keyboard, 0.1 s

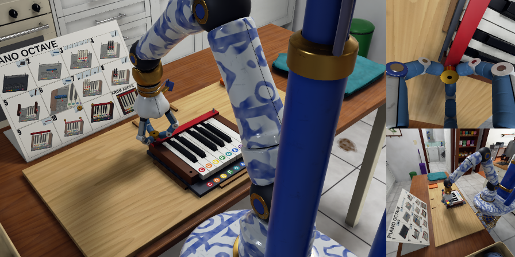R -115 685 895, 2 100 3, 52 2 -86, 22, tips 0 -20 132, 15 9 133, -17 9 132. Base. Camera 765, -1 59 81, 100 2 0

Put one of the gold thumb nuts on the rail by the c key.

> f2 x15
